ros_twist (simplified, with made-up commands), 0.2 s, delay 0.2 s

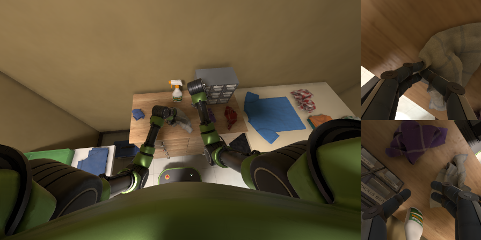R 574 -162 320, 0 0 -100, -80 60 0, 36, tips 0 -27 145, 12 26 146, -12 26 146. L 495 25 213, 0 0 -100, 65 -76 -1, 0, tips 0 7 145, 12 -5 147, -12 -4 147. Base. Camera 97 -6 1015, 45 -4 -89, -8 -100 0

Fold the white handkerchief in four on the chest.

right_twist: {linear: {x: 0.018, y: 0.053, z: -0.028}, angular: {x: 0.00, y: 0.00, z: 0.00}}
right_gripper: {position: 0.036}
right_thumb: {thumb_x: 0.000, thumb_y: 0.000, thumb_z: 0.000}
right_index: {index_x: 0.000, index_y: 0.000, index_z: 0.000}
right_middle: {middle_x: 0.000, middle_y: 0.000, middle_z: 0.000}
left_twist: {linear: {x: -0.006, y: 0.095, z: -0.004}, angular: {x: -0.01, y: 0.00, z: -0.28}}
left_gripper: {position: 0.000}
left_thumb: {thumb_x: 0.000, thumb_y: 0.000, thumb_z: 0.000}
left_index: {index_x: 0.000, index_y: 0.000, index_z: 0.000}
left_middle: {middle_x: 0.000, middle_y: 0.000, middle_z: 0.000}
cmd_vel: {linear: {x: 0.000, y: 0.000}, angular: {z: 0.00}}
